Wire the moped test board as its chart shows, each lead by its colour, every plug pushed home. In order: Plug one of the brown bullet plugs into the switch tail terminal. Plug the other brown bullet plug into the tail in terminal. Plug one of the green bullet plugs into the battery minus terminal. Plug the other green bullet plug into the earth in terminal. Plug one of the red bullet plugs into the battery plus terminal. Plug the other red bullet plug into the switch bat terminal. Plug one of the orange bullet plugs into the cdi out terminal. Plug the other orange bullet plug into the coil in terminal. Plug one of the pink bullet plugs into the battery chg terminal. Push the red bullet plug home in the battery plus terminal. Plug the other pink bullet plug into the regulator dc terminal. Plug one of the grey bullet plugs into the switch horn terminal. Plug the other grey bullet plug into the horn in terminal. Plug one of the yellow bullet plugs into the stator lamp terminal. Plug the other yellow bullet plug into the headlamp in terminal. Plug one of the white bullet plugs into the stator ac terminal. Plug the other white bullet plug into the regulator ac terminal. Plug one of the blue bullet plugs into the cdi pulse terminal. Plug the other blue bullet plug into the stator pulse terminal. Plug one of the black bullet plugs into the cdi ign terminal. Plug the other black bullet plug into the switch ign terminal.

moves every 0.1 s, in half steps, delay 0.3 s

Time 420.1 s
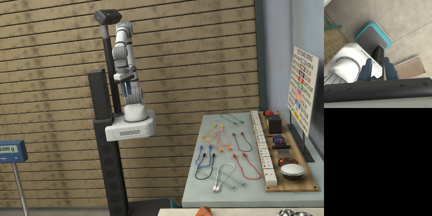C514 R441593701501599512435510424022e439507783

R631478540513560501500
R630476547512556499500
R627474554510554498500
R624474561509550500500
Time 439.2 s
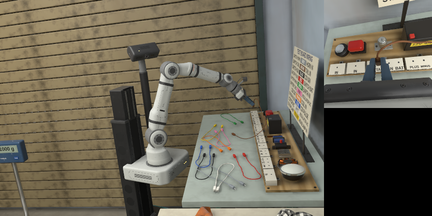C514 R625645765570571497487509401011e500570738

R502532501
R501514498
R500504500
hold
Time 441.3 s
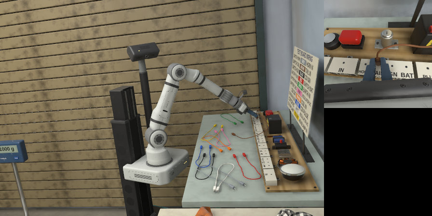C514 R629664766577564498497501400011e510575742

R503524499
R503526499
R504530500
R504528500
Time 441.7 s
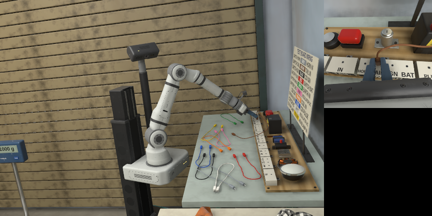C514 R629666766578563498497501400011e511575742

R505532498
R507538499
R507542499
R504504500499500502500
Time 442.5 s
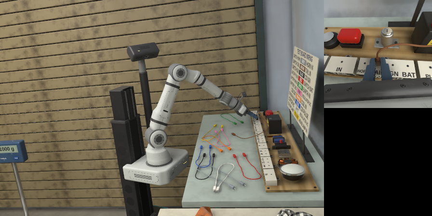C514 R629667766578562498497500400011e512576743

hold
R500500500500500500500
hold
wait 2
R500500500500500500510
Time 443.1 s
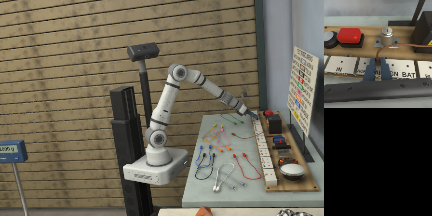C514 R629667766578563498497500400011e512576743

R500500500500500500509
hold
hold
hold
R491490500501500503500
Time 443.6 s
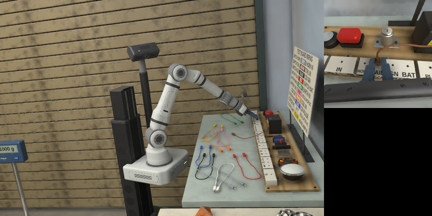C514 R629667766578563498497500400018e512576743

R480474500
R458444501499508502500
R438420501498522504506
R426412498500542509500
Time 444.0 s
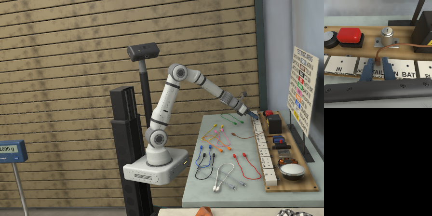C514 R629666766577564498497501400020e511575742

R425420491502562516500
R428438479502570525500
R429452468505572533500
R437470455511568540500
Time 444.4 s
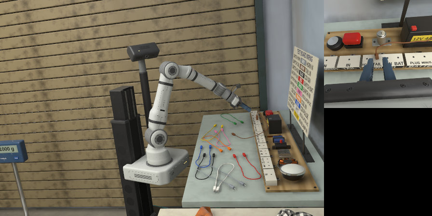C514 R617652766574565486481500402021e498570741

R445486447517564545500
R455500439525558546500
R463508436532554547500
R471516432541548546500
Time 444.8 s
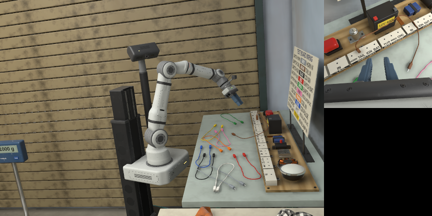C514 R603641760544580459437494422026e497570742

R477524433548544545500
R479528434555536539500
R482532437562532532500
R484538438568528524500
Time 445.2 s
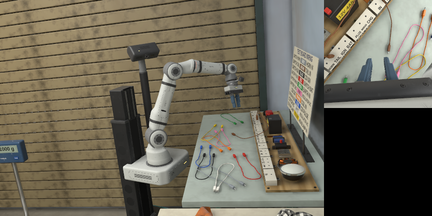C514 R595642747500595470416484449026e506573739

R485548439572524516500
R487558444573518508500
R487566450572516501500
R491568465556512496500
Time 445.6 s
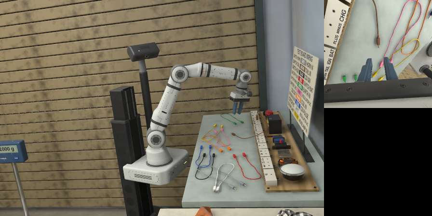C514 R591649733474595516409481462026e515576726

R493562482535508496500
R495546496517504497500
R497532501
R499518502
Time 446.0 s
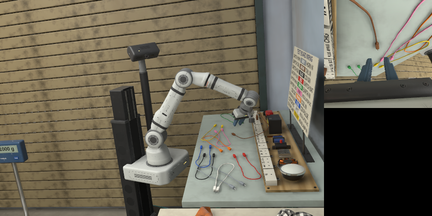C514 R588662723476575562406496467026e521581712

R499506502
hold
hold
R492512529500498500495
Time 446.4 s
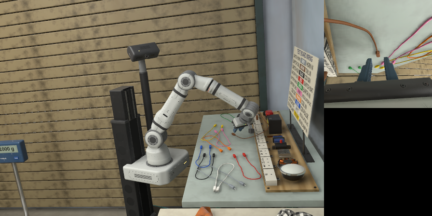C514 R588670723478570568405500469026e523583709

R485524554498496499500
R485530554
R489528535498496499500
R495526517
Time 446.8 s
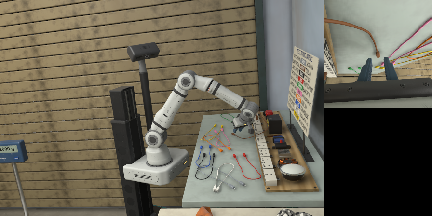C514 R587670724478570568405500468026e523583710

R498520510
R498510504
R497504501500500500479
hold
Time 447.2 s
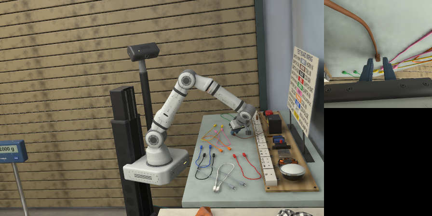C514 R584677733476571566406500466021e524582713

hold
hold
R500496500
R502484501
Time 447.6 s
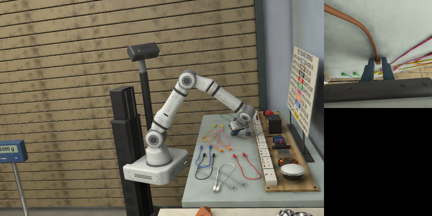C514 R584678734476571566406500466012e524583714

R505464504
R510434517496496494500
R520412533489490484500
R535408555478478471500
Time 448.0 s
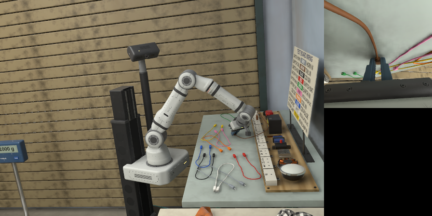C514 R584677733476571566406500466011e524582714

R550416570469468456500
R557430578464464447500
R559444579461462444500
R563460576461462444500
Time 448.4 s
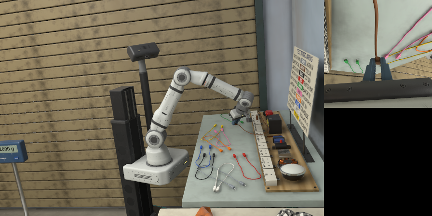C514 R589661740479578558410507458011e517577720

R564468574461462444500
R565474570461462444500
R569480572461462444500
R572488574461462444500
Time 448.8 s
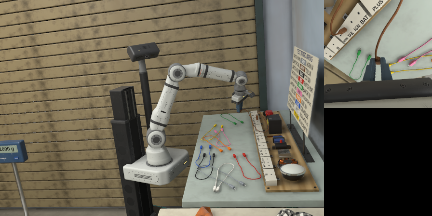C514 R601649756501595531432524431011e509573731

R577494573461462445500
R584506572461462445500
R587520571464464449500
R573538558471470457500
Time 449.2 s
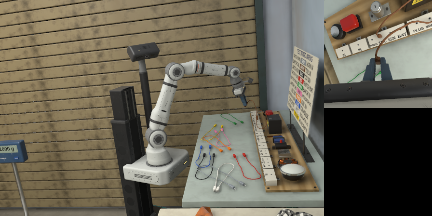C514 R615645772534593510464523409011e507573739

R555552539480478467500
R533562519487486481500
R518564508
R504552502499498497500
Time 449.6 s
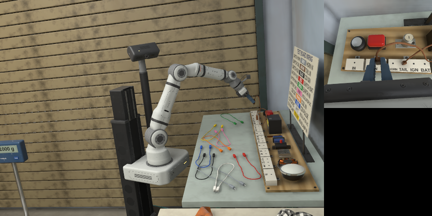C514 R632648786564577501494505400011e513577748

R493536501
R482520501
R479508504
R484502502
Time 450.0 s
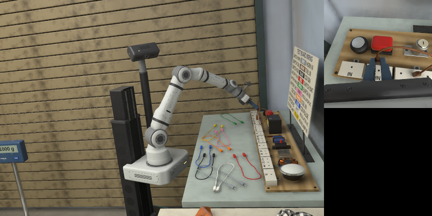C514 R636659790570571501501500400011e518581752

hold
hold
hold
R500512500
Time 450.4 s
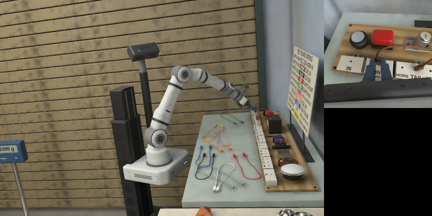C514 R633662790571571501501500400011e516580752

R502526501
R504536500
R507542499
R511552500
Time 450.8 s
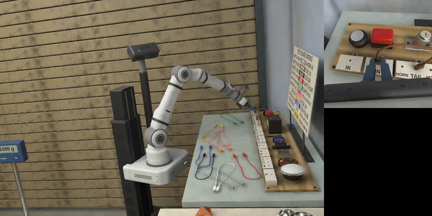C514 R633664790571571501501500400011e516580752

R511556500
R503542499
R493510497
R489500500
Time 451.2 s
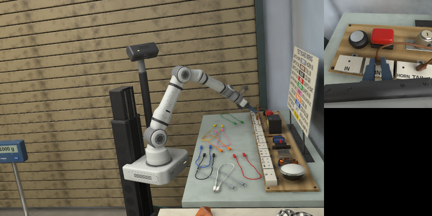C514 R634666790573568501501501400012e518581752

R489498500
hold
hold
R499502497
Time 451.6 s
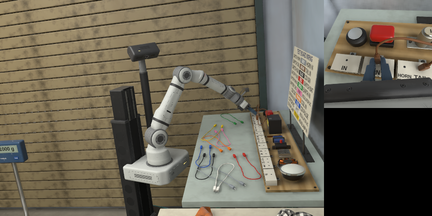C514 R634668790571570501501500400011e518582753

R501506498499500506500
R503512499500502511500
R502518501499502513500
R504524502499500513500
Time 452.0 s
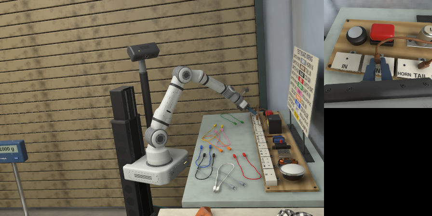C514 R633668790571571501501500400011e518581753

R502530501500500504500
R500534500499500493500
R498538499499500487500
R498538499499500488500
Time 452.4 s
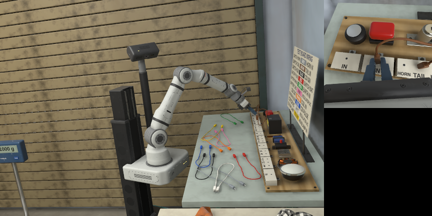C514 R633668790565576501501500400011e520582753

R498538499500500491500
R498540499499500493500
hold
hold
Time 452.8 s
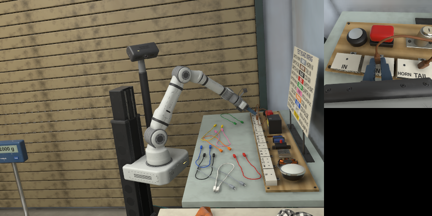C514 R633668790576565501501500400011e518581753

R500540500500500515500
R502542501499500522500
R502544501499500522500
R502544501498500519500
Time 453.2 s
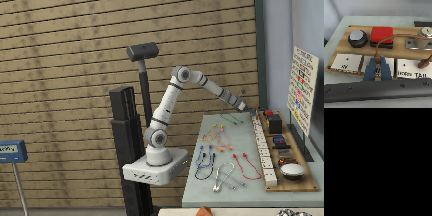C514 R633668790579561501501500400011e517581753

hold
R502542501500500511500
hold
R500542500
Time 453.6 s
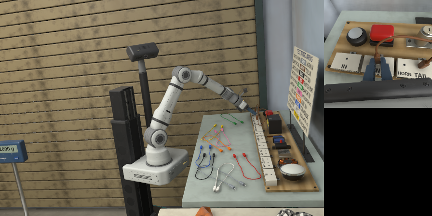C514 R633668790574568500501500400011e518582753

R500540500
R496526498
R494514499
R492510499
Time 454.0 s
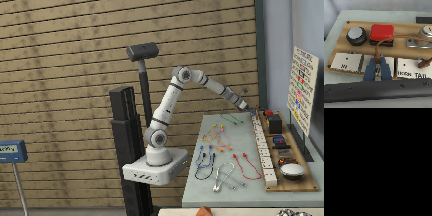C514 R633668790574568501501500400011e518582753

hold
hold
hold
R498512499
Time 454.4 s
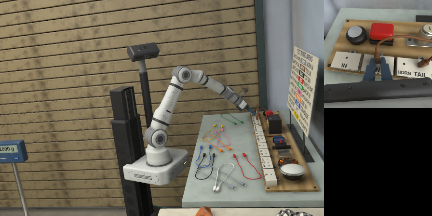C514 R632668790572570501501500400011e518581753

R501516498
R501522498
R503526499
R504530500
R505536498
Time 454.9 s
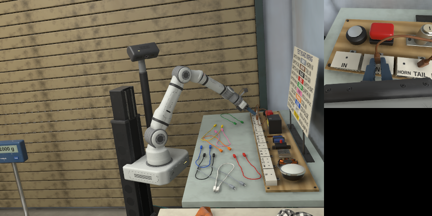C514 R632668790572570501501500400011e518581753

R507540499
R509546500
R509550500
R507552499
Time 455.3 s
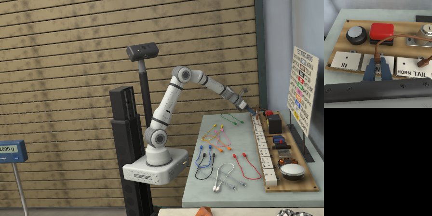C514 R632668790573569501501500400011e518581753

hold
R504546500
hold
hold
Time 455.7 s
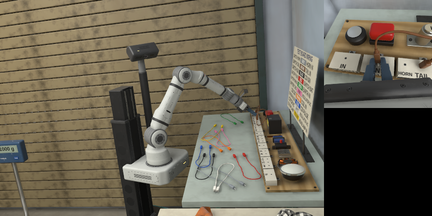C514 R633669790573568501501500400011e519582753

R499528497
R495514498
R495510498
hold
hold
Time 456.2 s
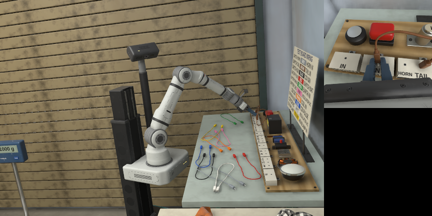C514 R633669790573568501501500400011e519582753

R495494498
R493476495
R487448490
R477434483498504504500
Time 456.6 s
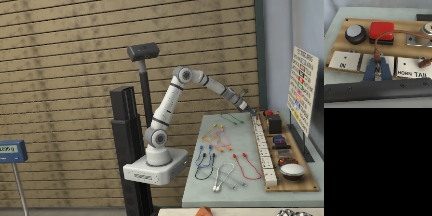C514 R633669790572570501501500400011e518582753

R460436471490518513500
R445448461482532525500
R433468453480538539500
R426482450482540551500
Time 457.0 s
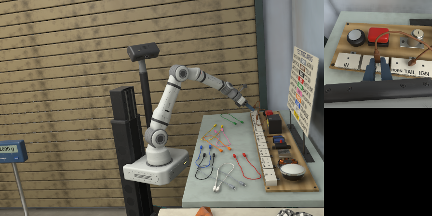C514 R629659787570572498498499400011e513578750

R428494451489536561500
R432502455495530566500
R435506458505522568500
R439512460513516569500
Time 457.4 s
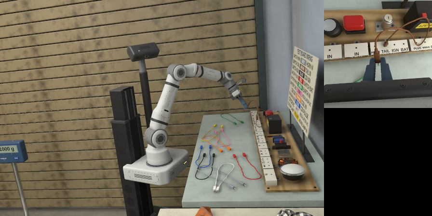C514 R615652777542586472475482405011e510577750

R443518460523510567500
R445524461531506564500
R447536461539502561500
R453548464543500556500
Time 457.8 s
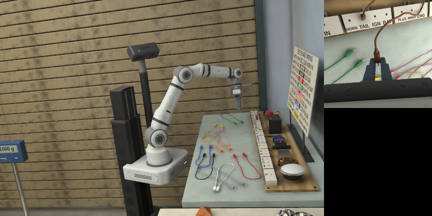C514 R602654769494597475473474407011e519581749

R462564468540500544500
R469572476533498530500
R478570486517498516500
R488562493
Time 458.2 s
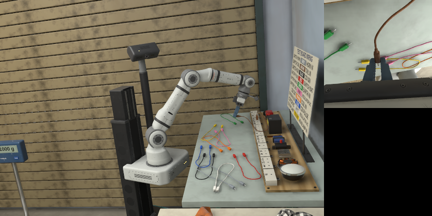C514 R592662761454589501480491402011e529586742

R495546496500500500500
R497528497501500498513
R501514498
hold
